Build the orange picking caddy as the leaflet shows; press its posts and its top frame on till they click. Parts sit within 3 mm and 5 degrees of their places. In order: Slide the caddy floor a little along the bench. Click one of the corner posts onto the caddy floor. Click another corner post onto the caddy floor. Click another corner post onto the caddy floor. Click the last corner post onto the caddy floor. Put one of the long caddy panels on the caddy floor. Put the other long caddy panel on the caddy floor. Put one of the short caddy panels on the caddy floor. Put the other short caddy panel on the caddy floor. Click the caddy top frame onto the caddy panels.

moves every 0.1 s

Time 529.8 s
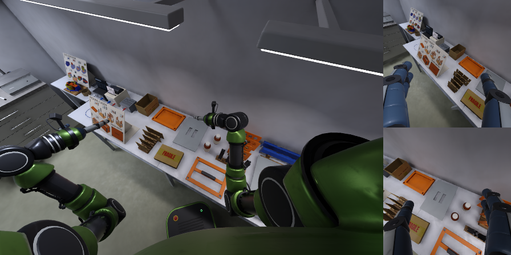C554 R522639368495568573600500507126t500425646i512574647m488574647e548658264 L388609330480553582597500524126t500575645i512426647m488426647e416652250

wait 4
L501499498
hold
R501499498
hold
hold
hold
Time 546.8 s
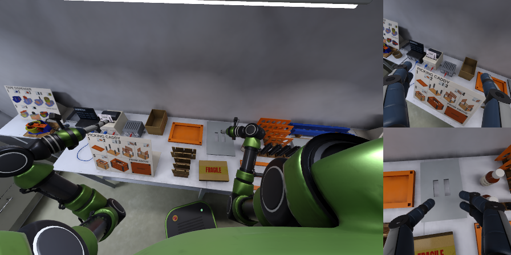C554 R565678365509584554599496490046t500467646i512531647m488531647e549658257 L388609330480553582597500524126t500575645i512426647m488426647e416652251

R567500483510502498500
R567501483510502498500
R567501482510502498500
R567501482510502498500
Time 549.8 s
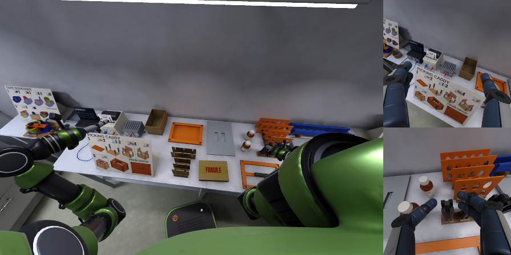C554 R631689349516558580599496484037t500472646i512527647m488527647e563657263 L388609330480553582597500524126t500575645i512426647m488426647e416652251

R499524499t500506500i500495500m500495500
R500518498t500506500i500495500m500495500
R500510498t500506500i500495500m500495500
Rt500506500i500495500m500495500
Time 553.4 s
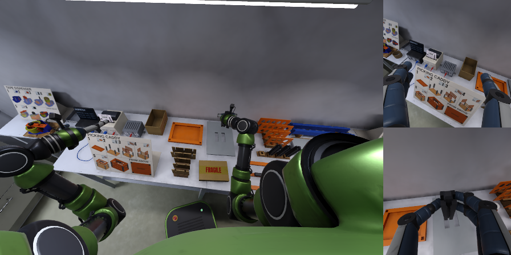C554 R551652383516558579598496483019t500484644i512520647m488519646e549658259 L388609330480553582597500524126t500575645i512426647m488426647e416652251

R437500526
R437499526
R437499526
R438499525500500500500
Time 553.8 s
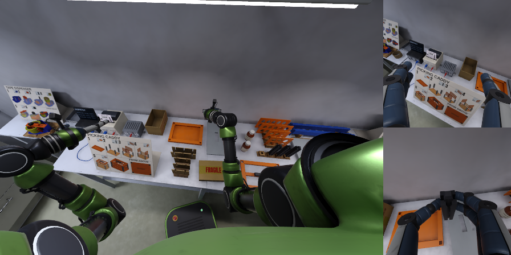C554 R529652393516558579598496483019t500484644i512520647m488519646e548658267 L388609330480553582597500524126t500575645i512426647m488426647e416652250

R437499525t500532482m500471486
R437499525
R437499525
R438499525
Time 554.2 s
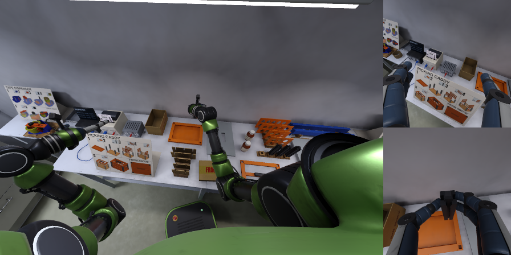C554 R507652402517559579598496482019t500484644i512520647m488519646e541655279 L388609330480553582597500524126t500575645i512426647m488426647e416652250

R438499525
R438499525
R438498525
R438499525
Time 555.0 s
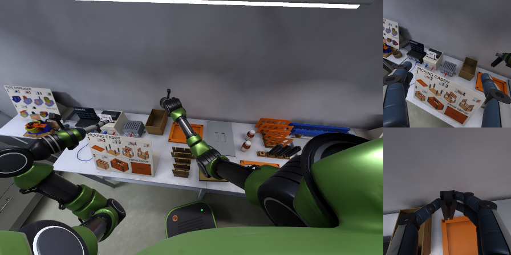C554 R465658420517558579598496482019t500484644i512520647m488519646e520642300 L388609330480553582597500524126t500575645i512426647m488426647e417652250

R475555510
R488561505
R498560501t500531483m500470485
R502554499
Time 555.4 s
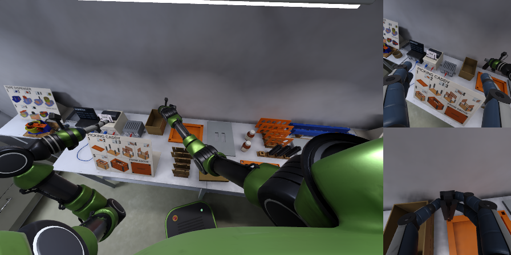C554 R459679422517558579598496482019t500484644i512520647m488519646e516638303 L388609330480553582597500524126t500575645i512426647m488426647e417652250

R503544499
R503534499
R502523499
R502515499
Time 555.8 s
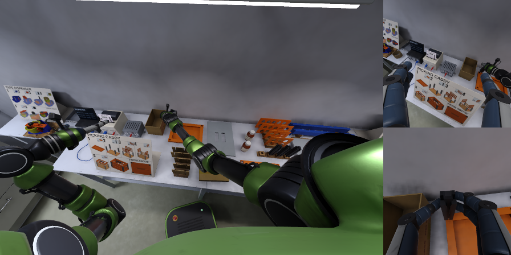C554 R459691422517558580598496482019t500484644i512520646m488519646e515637304 L388609330480553582597500524126t500575645i512426647m488426647e417652250

R502508499
R502504499
hold
R501500499
hold
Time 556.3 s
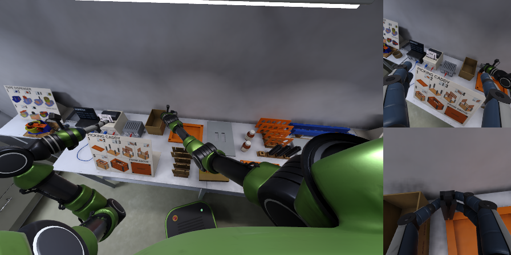C554 R459693422516558579598496483019t500484644i512520646m488519646e515636305 L388609330480553582597500524126t500575645i512426647m488426647e417652250

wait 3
R502499498
R503499498
hold
hold
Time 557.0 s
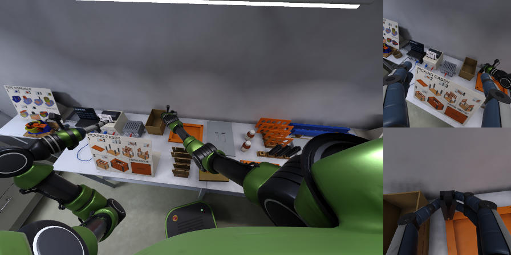C554 R460693422516559579598496483019t500484644i512520646m488519646e515636305 L388609330480553582597500524126t500575645i512426647m488426647e417652250

hold
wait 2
R501499500500500499500
R500500500500500498500
R500500500
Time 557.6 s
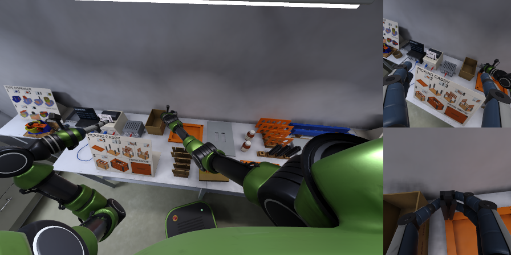C554 R459693422517558579598495483019t500484644i512520646m488519646e515636305 L388609330480553582597500524126t500575645i512426647m488426647e417652250

R501502499t500531484i500468484
R501504499
R501505499
R501506499
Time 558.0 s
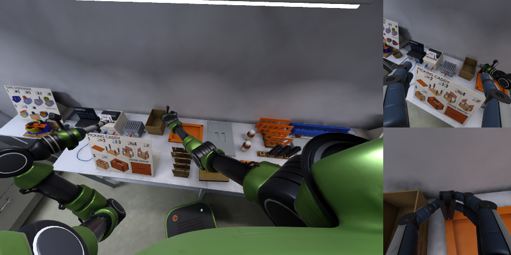C554 R459695422518558579598494483019t500483645i512519646m488518646e514635306 L388609330480553582597500524126t500575645i512426647m488426647e417652250

R501506499
R502508498
R503510498
R503512498t500532482i500470485m500472486
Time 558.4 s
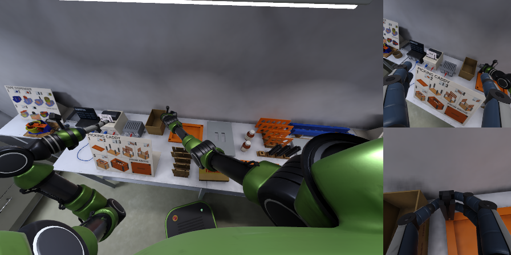C554 R459695423517557580598495483019t500483645i512519646m488518645e513634308 L388609330480553582597500524126t500575645i512426647m488426647e417652251

R503514497
R503517497
R504519496t500535479i500473488m500474489
R501500501500500500500
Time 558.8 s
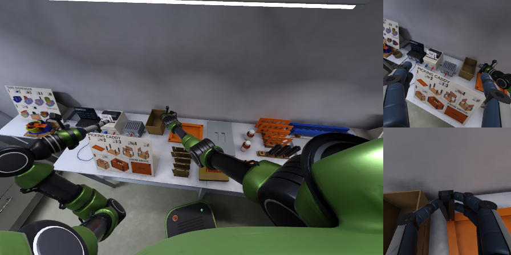C554 R458695424517556581598495483019t500482645i512518645m488518645e512632310 L388609331480553582597500524126t500575645i512426647m488426647e417652252

R502500500
hold
hold
hold
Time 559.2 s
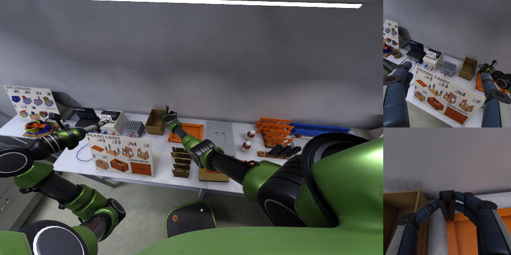C554 R459696423517557580598494483019t500483644i512519646m488519645e513633307 L388609330480554582597500524126t500575645i512426647m488426647e417652249

Ri500471487m500473488
hold
R503495499
R504491499499500500500
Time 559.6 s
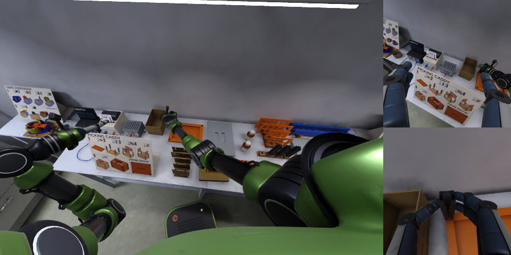C554 R459695423517557581598495483019t500483644i512519646m488519645e513634308 L388609330480553582597500524126t500575645i512426647m488426647e417652250

R505489498
R505490497498501500500
hold
hold
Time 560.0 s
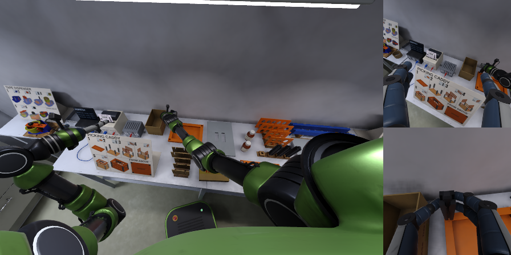C554 R460692422518558579598494482019t500483644i512519646m488519645e514636306 L388609330480553582597500524126t500575645i512426647m488426647e417652250

hold
hold
hold
R501499499501499501500
R501500498501497502500
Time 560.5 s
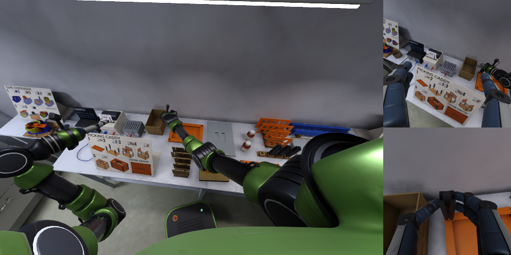C554 R460692422518558579598494482019t500483644i512519646m488519645e515636306 L388609330480553582597500524126t500575645i512426647m488426647e417652250

R501501498501496502500
R501502499501497502500
R501502499
R501504499501499501500
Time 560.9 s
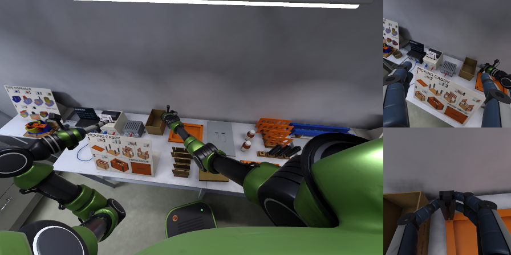C554 R459693422514558581599496486019t500483644i512519646m488519645e516637305 L388609330480553582597500524126t500575645i512426647m488426647e417652250

R501505499
R501506499
R501506499
R501505499
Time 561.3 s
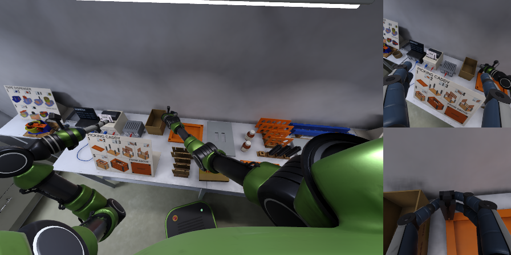C554 R459695422513557581599497486019t500483644i512519646m488519645e515636306 L388609330480553582597500524126t500575645i512426647m488426647e417652250

R501506498
R501505498
R501506498
R501505498
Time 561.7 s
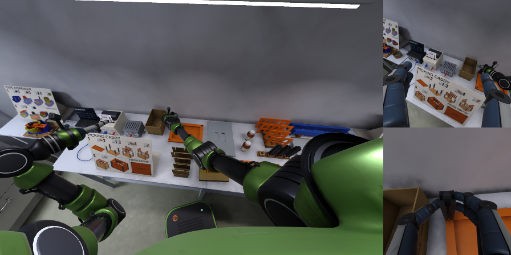C554 R459698422513557581599497486019t500483644i512519646m488519645e515635307 L388609330480553582597500524126t500575645i512426647m488426647e417652250

R501506498
R502508497499500500500
R502511496t500533481
R502513496
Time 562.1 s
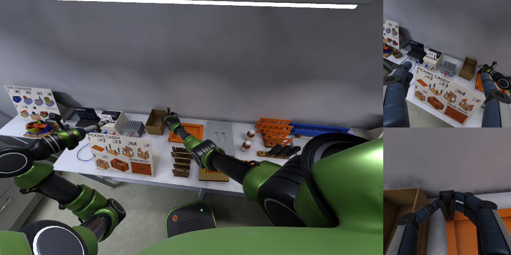C554 R459698423513556582599497486019t500483644i512519646m488519645e514634309 L388609330480553582597500524126t500575645i512426647m488426647e416652251

R502514496
Rt500534480
R501500501500500500500
hold
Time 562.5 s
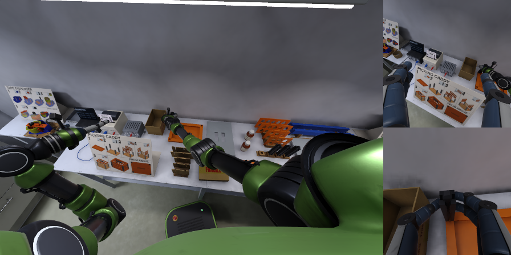C554 R458698424513556582599497486019t500483644i512519646m488519645e513633311 L388609331480553582597500524126t500575645i512426647m488426647e416652252

hold
hold
hold
R502501496
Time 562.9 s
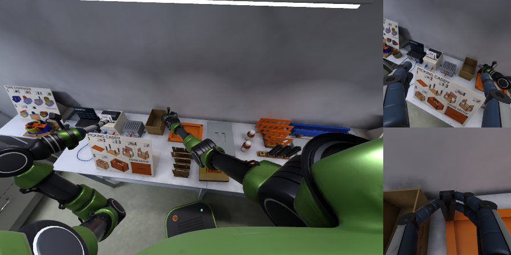C554 R459698424513556582599497486019t500483644i512519646m488519645e514633309 L388609330480553582597500524126t500575645i512426647m488426647e417652250

Rt500525488i500479492m500480493
R502500497t500508497i500494498m500494498
Rt500499500i500501500m500501500
Rt500498500i500502500m500502500
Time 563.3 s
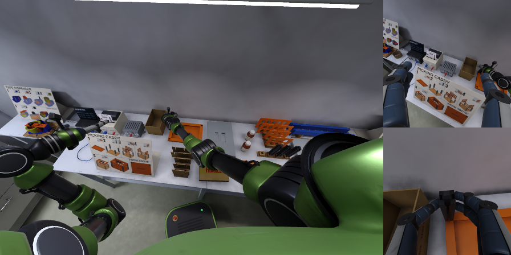C554 R459698424513556582599497486021t500481645i512520646m488520646e514633308 L388609330480553582597500524126t500575645i512426647m488426647e417652250

R501497497t500498500i500503500m500503500
R501489497t500496500i500504500m500504500
R501477498t500488500i500510500m500510500
R502464498t500488500
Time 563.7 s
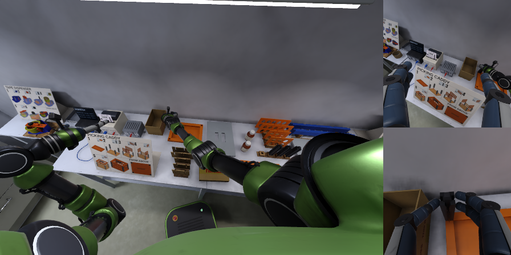C554 R459695423513556582599497486032t500476645i512525646m488525646e515635306 L388609330480553582597500524126t500575645i512426647m488426647e417652250

R506455497t500492500
R518453492m500503500
R534459487
R550474480
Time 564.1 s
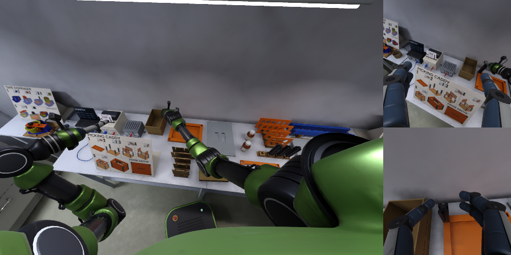C554 R464680421513556582599497487046t500468645i512531646m488531646e521642300 L388609330480553582597500524126t500575645i512426647m488426647e417652250

R560487477
R565497474
R566499474501501500500
R566500474
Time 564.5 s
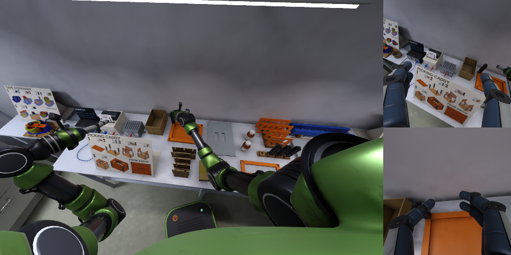C554 R484677413512556582599498487046t500468645i512531646m488531646e533651287 L388609330480553582597500524126t500575645i512426647m488426647e416652250

R566500474
R566500474
R565500474
R565500474501501499500
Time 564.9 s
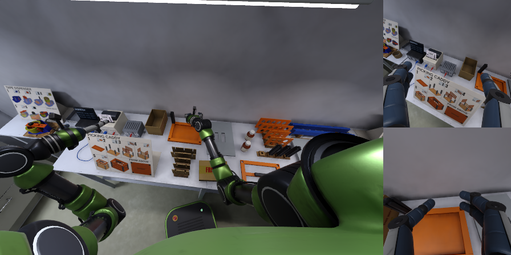C554 R507677404513556582599498486046t500468645i512531646m488531646e543656273 L388609330480553582597500524126t500575645i512426647m488426647e416652250

R565500474
R565500474
R565500474
R565500473
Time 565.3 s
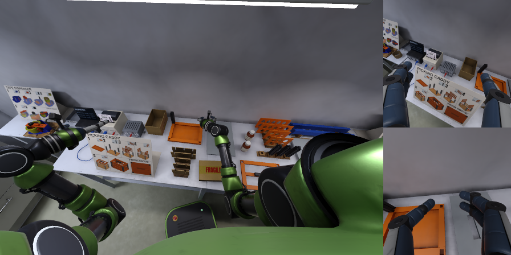C554 R529677395513555583599497486046t500468645i512531646m488531646e548658261 L388609330480553582597500524126t500575645i512426647m488426647e416652250

R565500473
R565499474
R565499474
R565500474501501500500
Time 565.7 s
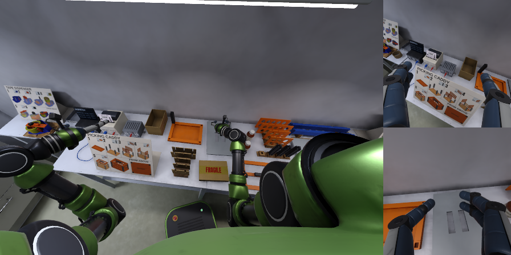C554 R552677386513555583599497486046t500468645i512531646m488531646e548658253 L388609330480553582597500524126t500575645i512426647m488426647e416652251

R565500474
R565500474
R565500474500502499500
R565500474
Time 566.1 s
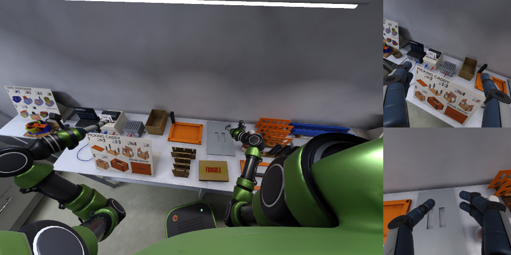C554 R574677377514554583599498485046t500468645i512531646m488531646e546658251 L388609330480553582597500524126t500575645i512426647m488426647e416652251

R565500474
R565500474
R566500474
R566500474
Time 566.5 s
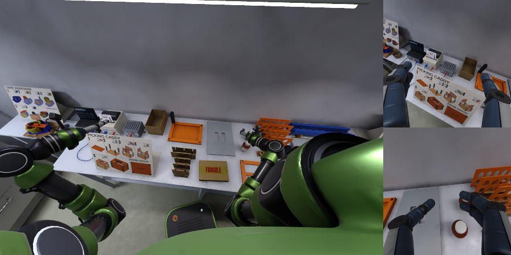C554 R597677367514553583599497485046t500468645i512531646m488531646e548658255 L388609330480553582597500524126t500575645i512426647m488426647e416652251

R566501474500501499500
R565501474
R565500474
R565500474
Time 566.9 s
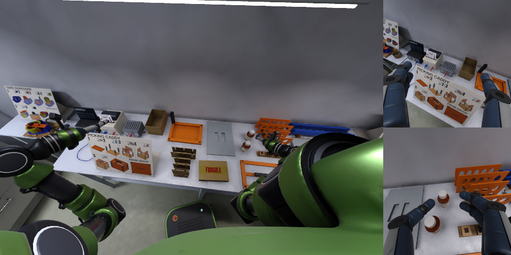C554 R619677358515553584599497484046t500468645i512531646m488531646e557658261 L388609330480553582597500524126t500575645i512426647m488426647e416652251

R563500474500501500500
R558501476
R550503479
R538508484
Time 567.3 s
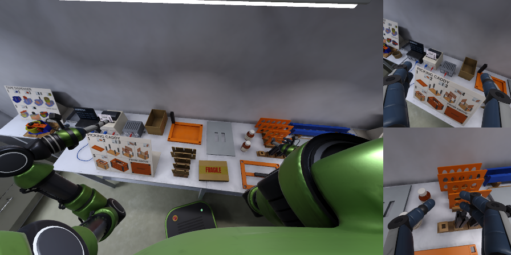C554 R640678350515552584599497484046t500468645i512531646m488531646e570655265 L388609330480553582597500524126t500575645i512426647m488426647e416652251

R526512488
R514512493
R505510497
R501506499
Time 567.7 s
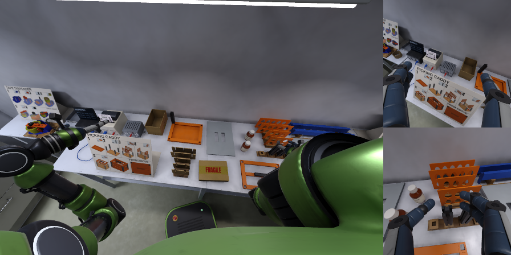C554 R647682347515553584599497484046t500468645i512531646m488531646e575654266 L388609330480553582597500524126t500575645i512426647m488426647e416652251

R499504499
hold
hold
hold
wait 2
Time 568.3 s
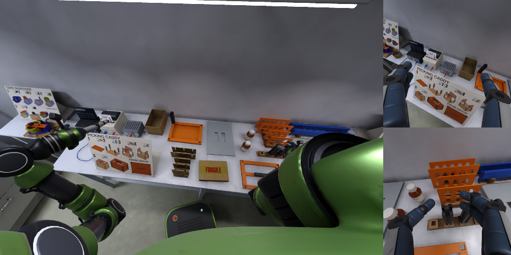C554 R647683347516553583599497483046t500468645i512531646m488531646e575654266 L388609330480553582597500524126t500575645i512426647m488426647e416652251

hold
R499499499
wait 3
R499511498t500504500i500495500m500496500
R498522498
R498530498t500504500
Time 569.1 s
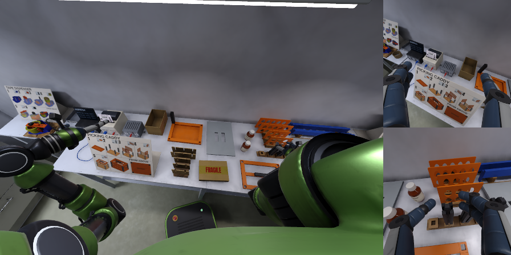C554 R646686347516553583599497483041t500470645i512528646m488529646e575654266 L388609330480553582597500524126t500575645i512426647m488426647e416652251

R499530499t500504500i500495500m500496500
R500525499t500504500i500495500
R500518499t500504500m500496500
R500510499t500504500i500495500m500497500
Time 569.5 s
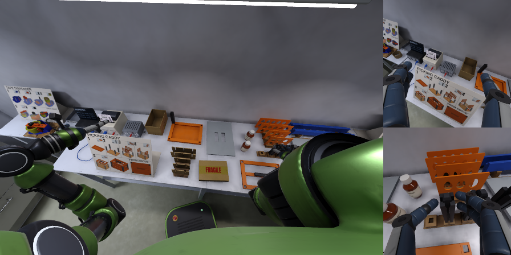C554 R646696347516553584599497484032t500475645i512523646m488525646e575654266 L388609330480553582597500524126t500575645i512426647m488426647e416652251

Rt500504501i500496501m500497501
Rt500504501i500496501m500497501
Rt500504500i500495500m500496500
Rt500506500i500494499m500495500
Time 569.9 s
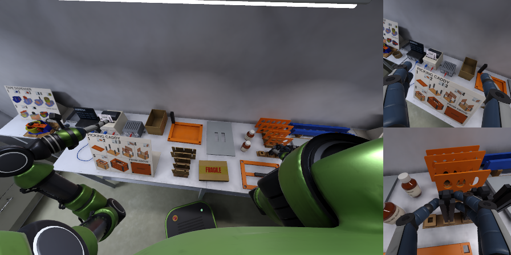C554 R646697347516553583599497483024t500479646i512520647m488521647e576654266 L388609330480553582597500524126t500575645i512426647m488426647e416652251

Rt500501500i500499499m500495500
Rt500501499i500498499m500500501
Rt500515494i500487496m500490497
R499498499t500529486i500477491m500480492
